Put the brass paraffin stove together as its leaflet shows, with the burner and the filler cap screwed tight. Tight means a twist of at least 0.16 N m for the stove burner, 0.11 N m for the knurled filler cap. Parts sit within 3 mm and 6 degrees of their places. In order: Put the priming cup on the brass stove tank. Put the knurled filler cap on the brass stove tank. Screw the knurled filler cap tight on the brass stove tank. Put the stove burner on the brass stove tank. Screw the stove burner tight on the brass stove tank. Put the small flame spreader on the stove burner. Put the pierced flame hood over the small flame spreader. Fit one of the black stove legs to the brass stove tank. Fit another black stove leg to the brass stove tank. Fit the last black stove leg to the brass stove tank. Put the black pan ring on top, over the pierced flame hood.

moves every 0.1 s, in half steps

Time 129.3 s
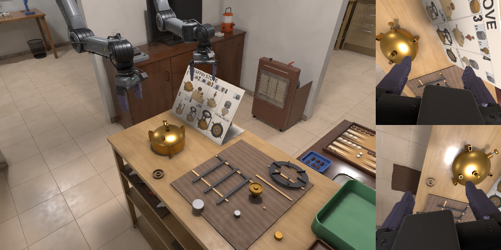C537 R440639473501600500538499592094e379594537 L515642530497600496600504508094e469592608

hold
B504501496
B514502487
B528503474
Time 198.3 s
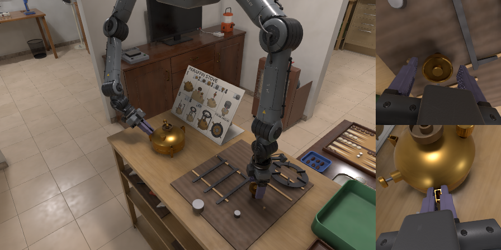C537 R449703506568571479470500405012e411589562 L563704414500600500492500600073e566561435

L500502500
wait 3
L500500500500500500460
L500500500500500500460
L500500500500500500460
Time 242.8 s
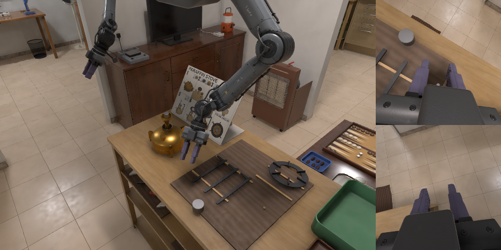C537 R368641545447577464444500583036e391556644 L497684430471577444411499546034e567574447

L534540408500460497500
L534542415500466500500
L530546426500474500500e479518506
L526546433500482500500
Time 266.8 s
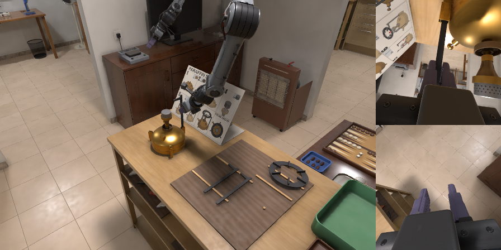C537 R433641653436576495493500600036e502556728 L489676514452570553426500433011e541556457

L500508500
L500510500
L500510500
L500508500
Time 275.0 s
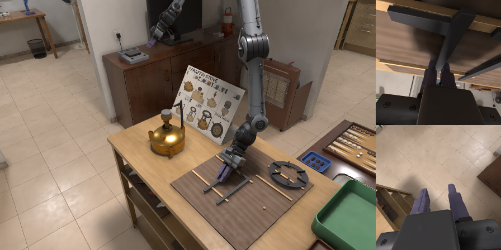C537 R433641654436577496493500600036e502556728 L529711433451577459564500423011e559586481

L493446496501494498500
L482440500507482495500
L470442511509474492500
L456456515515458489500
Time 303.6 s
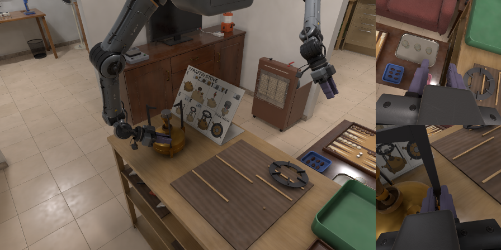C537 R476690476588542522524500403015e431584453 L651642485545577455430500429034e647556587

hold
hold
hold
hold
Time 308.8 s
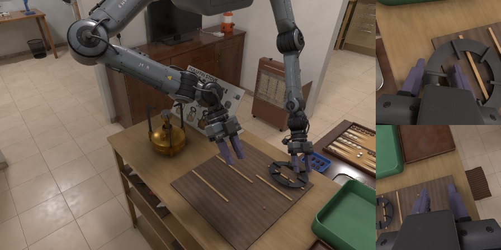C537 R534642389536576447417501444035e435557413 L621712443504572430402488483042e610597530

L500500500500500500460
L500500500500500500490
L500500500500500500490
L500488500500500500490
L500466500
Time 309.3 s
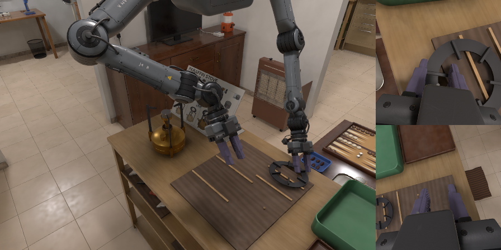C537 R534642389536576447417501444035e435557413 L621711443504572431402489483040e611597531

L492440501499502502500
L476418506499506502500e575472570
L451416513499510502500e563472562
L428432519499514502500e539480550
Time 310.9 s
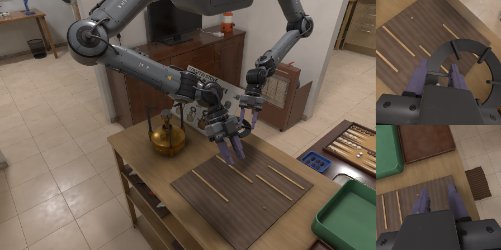C537 R534642389536576447417501444035e435557413 L557664462477574437404494528040e628590556

L404462528500520500500e482514484
L404462528500520500500e475516483
L403466530500520500500e470518482
L402470531500522500500e466520478
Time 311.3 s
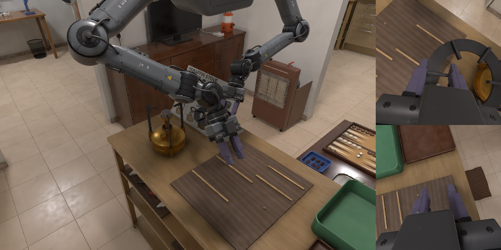C537 R534642389536576447417501444035e435557413 L536656468469575441410496543040e622593552

L400474530500522500500e461522477
L400476530502522501500e456522475
L400478533502522501500e453522472
L400478533500524500500e448520471
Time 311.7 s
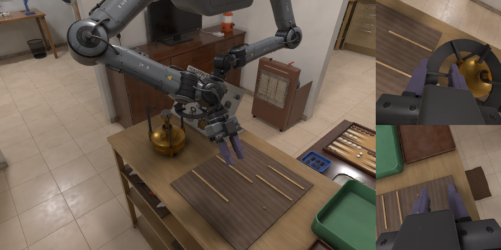C537 R534642389536576447417501444035e435557413 L511650475460575448419498559040e613599546

L400480533500524500500e443518472
L402484531500522500500
L411496529500516500500
L422510525502512501500
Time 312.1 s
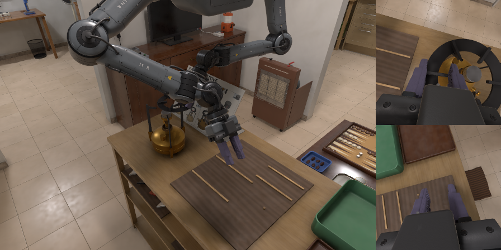C537 R534642389536576447417501444035e435557413 L490648482453576454430500571040e599602540

L440518520502508501500
L459518514502506501500
L475512510
L489504504
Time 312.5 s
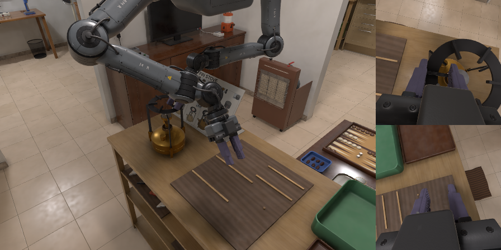C537 R534642389536576447417501444035e435557413 L479652485451576457433500575040e591604538

hold
hold
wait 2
L500500503
L499504504504500501500
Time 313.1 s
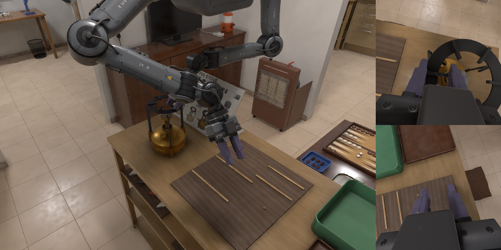C537 R534642389536576447417501444035e435557413 L479652486451576457433499575040e591604538

L496506505
L497506503
L499508502
L500508500
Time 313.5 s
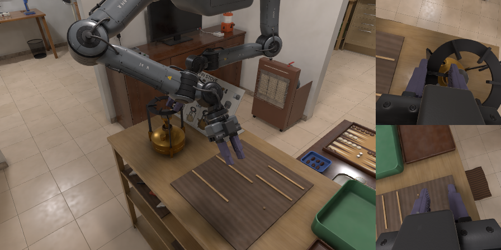C537 R534642389536576447417501444035e435557413 L479655486451577458433499575040e590604539

L500506500502500501500
L500506500
L500508500
L499508502
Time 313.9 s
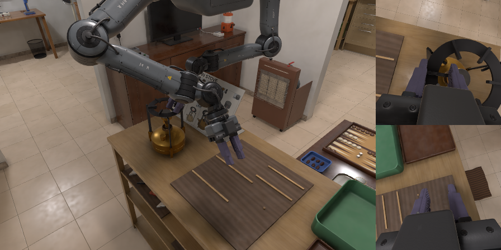C537 R534642389536576447417501444035e435557413 L479657486452577458433499574040e590604539

L500508503
L500506503e500498494
L500508500
L501508498
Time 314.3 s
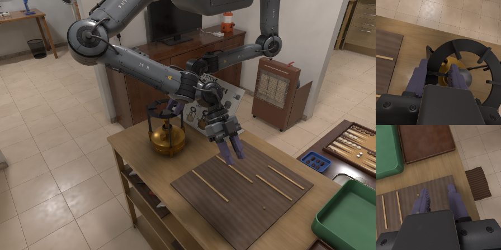C537 R534642389536576447417501444035e435557413 L479659486451577458433499574040e590604539

L500506500
hold
hold
L500502500500500500514
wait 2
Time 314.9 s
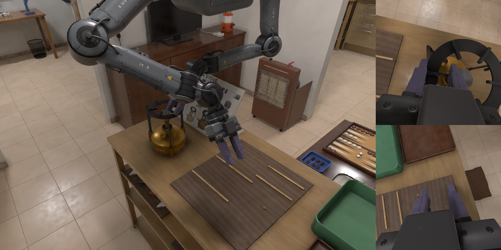C537 R534642389536576447417501444035e435557413 L479659486451577458433499575040e590604539

hold
hold
hold
L502496501
L505478507
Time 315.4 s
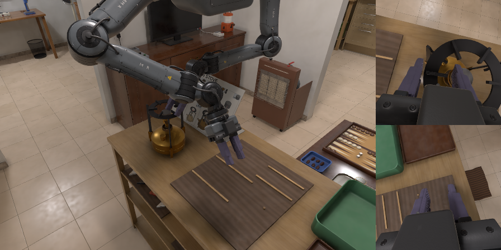C537 R534642389536576447417501444035e435557413 L479659486451577458433498575054e590604539

L514458512
L523434520
L529416525
L530410529e537492485
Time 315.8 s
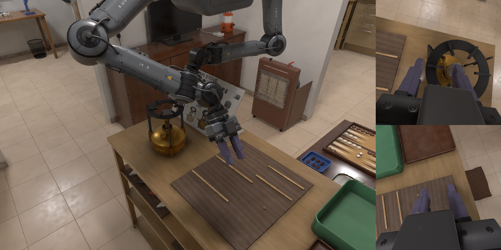C537 R534642389537576447417501444035e435557413 L483645490451577458433498575054e596603540

L535410530
L533416529
L527424526
L520444520
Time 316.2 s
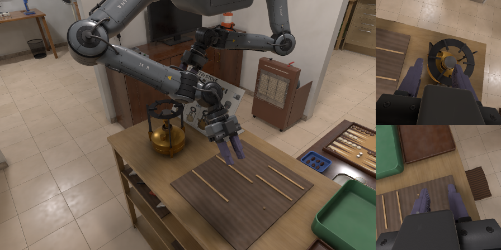C537 R534642389537576447417501444035e435557413 L491626496451576458433498575054e603600531

L515464513
L508482507
hold
L499500502
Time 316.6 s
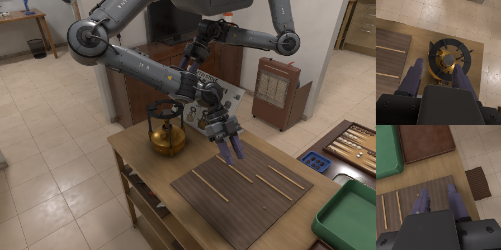C537 R534642389536576447417501444035e435557413 L493621498451577458433498575054e604597523

hold
hold
hold
hold
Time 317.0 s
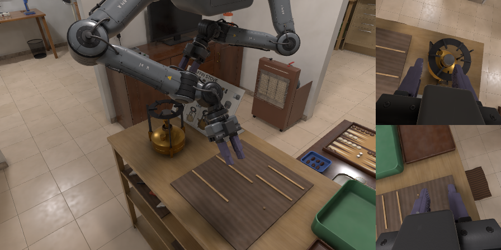C537 R534642389536576447417501444035e435557413 L492621498451577458433498575054e604597522

hold
hold
hold
hold
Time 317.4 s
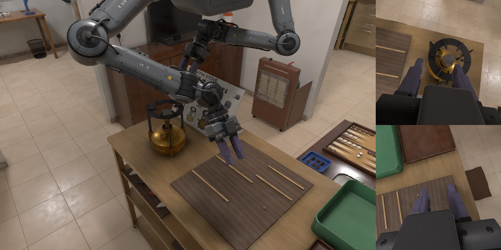C537 R534642389536576447417501444035e435557413 L492621498451577458433498575054e604597522

hold
hold
hold
hold
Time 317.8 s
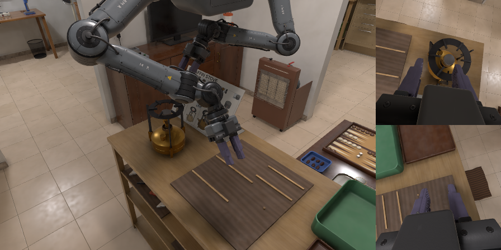C537 R534642389536576447417501444035e435557413 L492621498451577458433498575054e604597522

done
